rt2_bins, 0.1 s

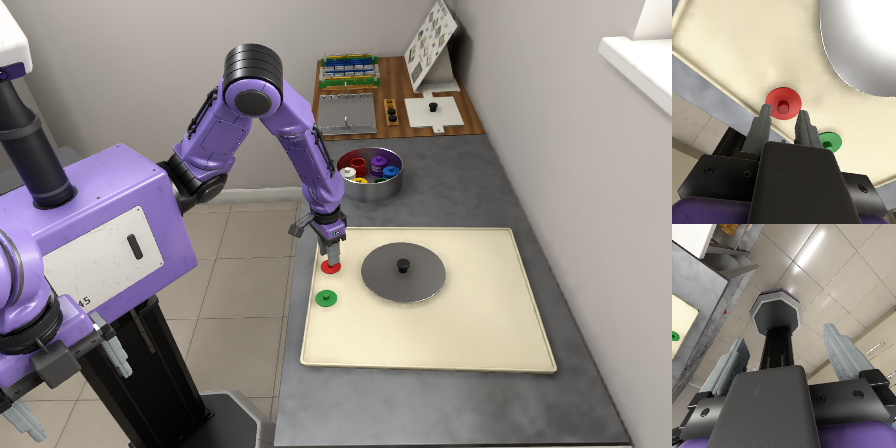R 401 -137 369, 0 0 -100, 0 -100 0, 94. L 229 450 53, 0 0 -100, 95 -30 0, 32. Base. Camera 840 -132 857, -54 54 -64, 74 67 -6

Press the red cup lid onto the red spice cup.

0 128 128 128 128 128 128 0 128 128 123 128 128 128 168 128 128 128
